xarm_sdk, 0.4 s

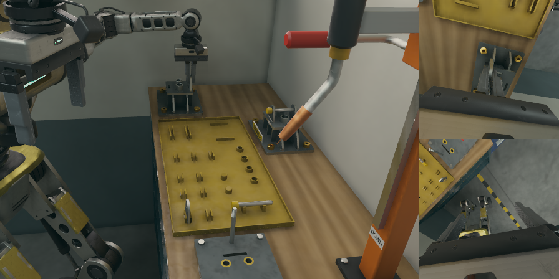R 349 -257 395, 0 0 -100, 0 -100 0, 110. L 272 594 124, 0 -1 -100, -91 -41 0, 6. Base. Camera 683 -681 653, -22 84 -50, 96 27 4
right.set_servo_cartesian([349.4, -256.9, 395.4, -179.9, 0.0, 0.0])
right.set_gripper_position(850)
left.set_servo_cartesian([272.2, 594.1, 123.8, 180.0, -0.4, -66.1])
left.set_gripper_position(45)
base.move(0.0, 0.0, 0.0)

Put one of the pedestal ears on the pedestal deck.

right.set_servo_cartesian([349.5, -256.9, 395.6, -179.9, 0.0, 0.0])
left.set_servo_cartesian([247.8, 651.9, 123.5, 180.1, 0.0, -66.1])
left.set_gripper_position(3)
base.move(-0.1, 0.0, 0.0)
